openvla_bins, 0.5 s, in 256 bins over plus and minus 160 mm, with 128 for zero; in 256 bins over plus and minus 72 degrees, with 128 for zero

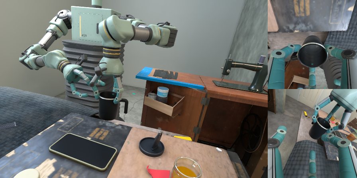R -190 -5 672, 76 58 -28, -50 25 -83, 86, tips 0 -82 146, 31 18 147, -31 18 147. L -94 27 591, -10 94 34, -97 -2 -24, 68, tips 0 42 146, 36 -21 146, -36 -21 146. Camera 305, 10 -93 -34

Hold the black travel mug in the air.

162 138 110 128 128 128 155 128 128 128 128 128 128 128 128 128 166 111 140 125 156 139 95 128 128 128 129 128 128 127 129 128
